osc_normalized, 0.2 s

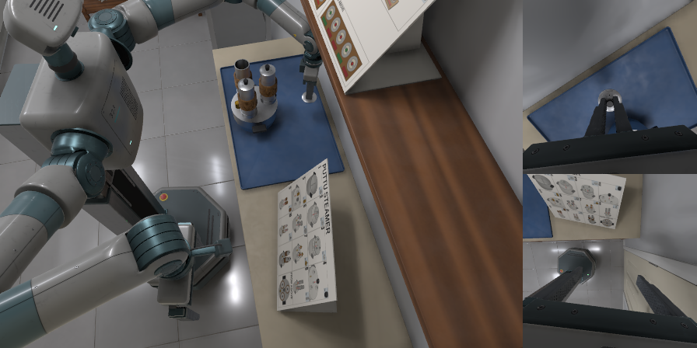R 370 -475 474, 0 0 -100, 0 -100 0, 128. L 690 282 156, 1 0 -100, -23 -97 0, 16. Base. Camera 532 -618 1209, -3 47 -88, 100 -1 -4

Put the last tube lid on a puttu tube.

[0.000, 0.000, 0.000, 0.000, 0.000, 0.000, -1.00, -0.146, 0.091, 0.240, 0.000, 0.000, 0.000, 0.88, 0.000, 0.000, 0.000]
